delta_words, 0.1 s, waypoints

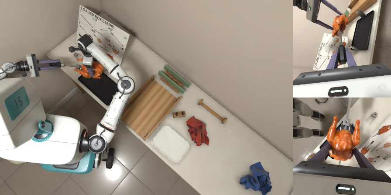R -249 1053 554, -3 100 -1, 8 2 100, 98. L -477 1077 581, 88 34 33, -6 77 -64, 27. Base. Camera 1286, 8 94 32, 100 -9 0

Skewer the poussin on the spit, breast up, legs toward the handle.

R left 1 up 2 near 1 tipaway 0 close 5 L left 1 up 2 near 2 tipright 1 close 27 B545501542
